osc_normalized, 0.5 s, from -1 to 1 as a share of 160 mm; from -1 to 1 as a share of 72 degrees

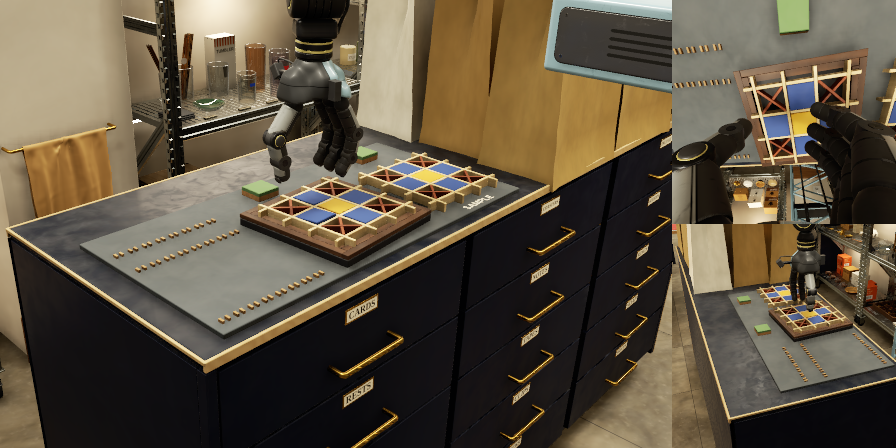R 622 103 123, 1 3 -100, -19 -98 -3, 75, tips 0 -56 176, 30 43 178, 0 42 178, -30 43 178. Base. Camera -177 997 574, 58 -70 -42, -76 -64 2

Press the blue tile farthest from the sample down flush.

[-0.167, 0.266, -0.114, 0.012, -0.003, 0.152, 0.24, 0.000, 0.055, -0.006, 0.000, -0.022, 0.001, 0.000, -0.016, 0.001, 0.000, -0.017, 0.001, 0.000, 0.000, 0.000]
